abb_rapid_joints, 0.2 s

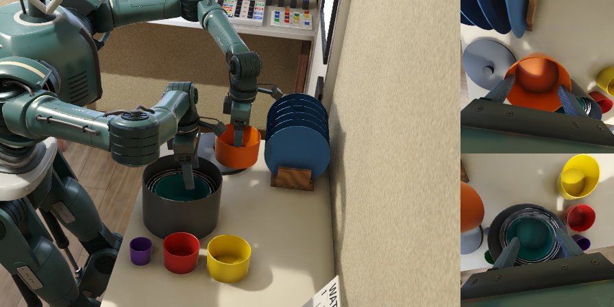R joints 102 31 -106 118 -95 76 -92, 398 -80 163, 16 0 -99, 0 -100 0, 74. L joints 98 24 -103 87 -82 81 -118, 497 83 171, 1 0 -100, 0 -100 0, 87. Torso joints 411. Base. Camera 518 -1336 1081, -2 83 -56, 99 8 8
T_ROB_R: MoveAbsJ [101.7,30.7,-105.9,118.2,-95.3,76.0,-92.2], vmax, fine, tool0;
T_ROB_R: g_MoveTo 74.1;
T_ROB_L: MoveAbsJ [98.3,23.6,-102.8,87.2,-82.2,80.9,-117.9], vmax, fine, tool0;
T_ROB_L: g_MoveTo 87.3;
Set_torso [410.6];
Set_base [0.0,0.0,0.0];

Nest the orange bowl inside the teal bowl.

T_ROB_R: MoveAbsJ [102.1,37.0,-105.4,112.2,-90.7,77.1,-105.3], vmax, fine, tool0;
T_ROB_R: g_MoveTo 55.3;
T_ROB_L: MoveAbsJ [102.3,22.0,-99.8,90.3,-78.8,84.8,-113.4], vmax, fine, tool0;
T_ROB_L: g_MoveTo 92.0;
Set_base [-0.1,0.1,0.0];
